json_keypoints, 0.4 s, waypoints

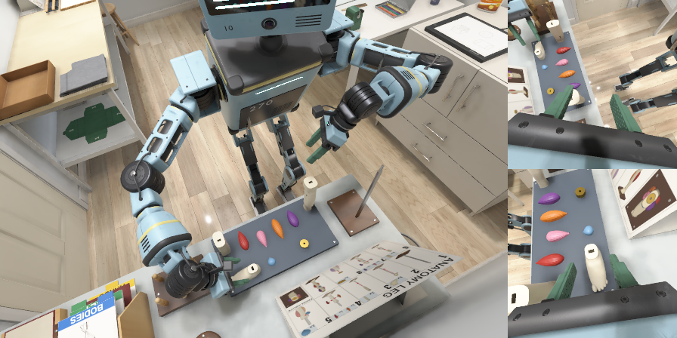R 578 -344 72, -2 61 -79, 100 3 0, 58. L 395 -9 262, -15 -56 -82, -87 47 -16, 64. Base. Camera 815 -303 907, -56 14 -82, 39 91 -11
{"right": {"points": [579.9, -417.4, 167.4, 538.8, -345.3, 72.4, 616.4, -342.7, 72.5]}, "left": {"points": [413.4, 57.5, 360.4, 359.0, 10.6, 255.5, 431.8, -29.0, 269.1]}, "base": [0.0, 0.0, 0.000]}

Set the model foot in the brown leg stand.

{"right": {"points": [579.9, -417.0, 167.7, 538.8, -345.0, 72.7, 616.4, -342.4, 72.9]}, "left": {"points": [440.8, 90.1, 282.5, 394.9, 6.9, 197.9, 478.4, -0.5, 201.6]}, "base": [-0.1, 0.1, 0.000]}
